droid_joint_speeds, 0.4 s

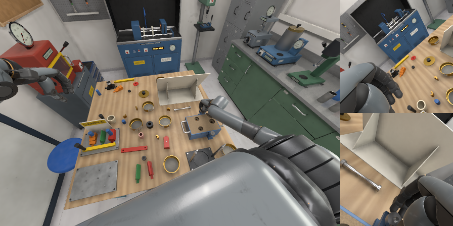R joints -7 54 -19 94 27 -39 40, 507 -457 962, 0 2 -100, 98 -21 0, 22, tips 17 27 124, 25 65 124, 6 66 124, -13 41 57. L joints 38 74 -21 129 67 -80 41, 546 214 1346, 1 0 -100, -97 26 -1, 26, tips 16 -25 124, 25 -68 124, 6 -68 125, -13 -40 67. Torso joints 902. Base. Head -22 54. Camera 117 -30 1647, 54 -22 -81, -38 -92 0

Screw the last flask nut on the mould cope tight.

[0.28, -0.88, 0.29, -0.26, -1.20, -1.28, 1.51, 0.93, 0.001, 0.006, -0.003, -0.002, -0.004, -0.001, 0.000, -0.002, -0.002, 0.000, 0.005, -0.004, 0.02, -0.01, -0.01, 0.00, -0.01, -0.01, 0.01, 0.72, 0.000, 0.000, 0.000, 0.000, 0.000, 0.000, 0.000, 0.000, 0.000, 0.000, 0.000, 0.000, 0.000, 0.000, 0.000, 0.000, 0.00, 0.00]
